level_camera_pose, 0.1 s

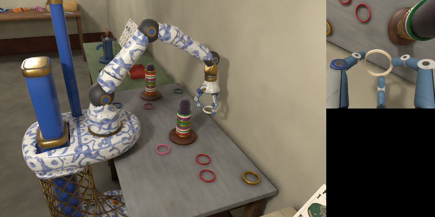R 243 658 1088, 4 99 -14, -25 15 96, 62, tips 0 -48 149, 29 18 133, -29 19 133. Base. Camera 837, 1 52 85, 100 -2 0
R561665522504599486475515596062t500500500i500500500m500500500 B500500500

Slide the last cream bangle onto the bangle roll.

R556652522504599486473514595047t500507499i497498499m504497498
